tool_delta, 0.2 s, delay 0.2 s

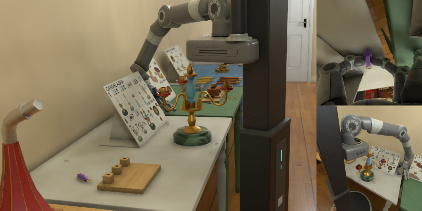R -36 567 2088, 29 94 -19, 69 -7 72, 13, tips 0 -22 157, 30 117 163, 0 14 159, -30 111 168. Base. Camera 1374, -1 24 97, 100 5 0

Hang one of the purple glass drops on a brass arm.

R494509464501500500487t500504500i500486509m500496499r500491505 B500500500
